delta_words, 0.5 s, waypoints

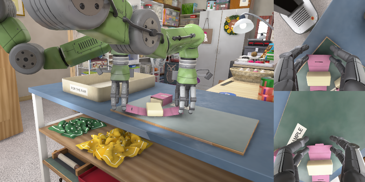R 184 240 696, 0 100 0, -4 0 -100, 56, tips 18 -36 147, 18 36 147, -18 39 147, -18 -39 147. L -57 235 705, 0 100 0, 4 0 100, 56, tips 18 36 147, 18 -36 147, -18 -40 147, -18 38 147. Base. Camera 1117, 1 25 97, 100 -2 0

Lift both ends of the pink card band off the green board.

R left 11 up 24 tipaway 0 open 1t500500500i500500500m500489499r500509499 L right 15 up 33 tipaway 0 open 1t500500500i500500500m500513498r500489498 B500500500
